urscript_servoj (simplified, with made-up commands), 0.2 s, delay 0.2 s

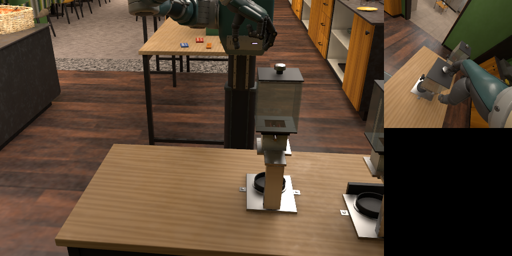R joints 108 23 -83 76 129 -79 -35, 516 63 480, -8 0 -100, -8 100 1, 61, tips 15 9 124, 24 85 125, 6 85 125, -10 40 66, -21 39 60. Torso joints 757. Base. Camera 1563 112 749, -88 -18 -45, -19 98 -2
servoj([1.8784, 0.4014, -1.4510, 1.3302, 2.2445, -1.3824, -0.6174])
rq_move(93)
set_thumb([0.015, 0.009, 0.124])
set_index([0.024, 0.085, 0.125])
set_middle([0.006, 0.085, 0.125])
set_ring([-0.010, 0.040, 0.066])
set_little([-0.021, 0.039, 0.060])
set_torso([0.757])
set_base([0.000, 0.000, 0.0000])

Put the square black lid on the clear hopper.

servoj([1.8825, 0.4251, -1.4383, 1.3256, 2.2490, -1.4146, -0.6286])
set_base([0.000, 0.000, 0.0003])
